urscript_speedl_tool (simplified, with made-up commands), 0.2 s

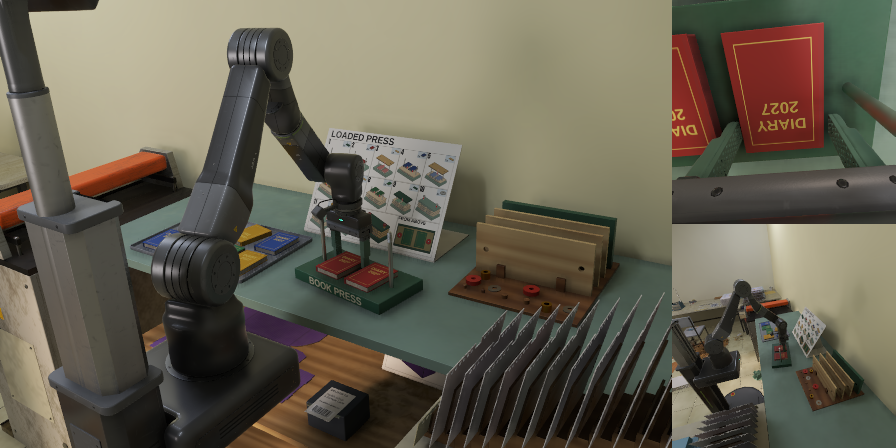R -10 716 1495, 0 100 0, -69 0 72, 83. Base. Camera 760, -3 39 92, 100 7 0

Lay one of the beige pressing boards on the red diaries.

speedl(in_tool([-0.015, 0.001, -0.076, 0.00, 0.00, 0.00]), a=5)
rq_move(62)
set_base([0.000, 0.000, 0.00])
